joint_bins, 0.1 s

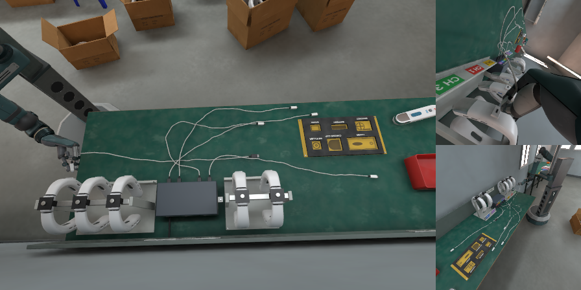R joints -86 55 116 -67 -78, 127 605 179, 63 70 -33, -74 67 0, 1, tips 9 34 124, 16 56 126, 7 45 63. Torso joints 716. Base. Camera -24 1198 989, -26 -21 -94, -55 83 -3

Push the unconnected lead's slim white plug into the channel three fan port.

126 126 132 125 128 0 128 128 128 128 128 128 128 128 128 128 128 128 128
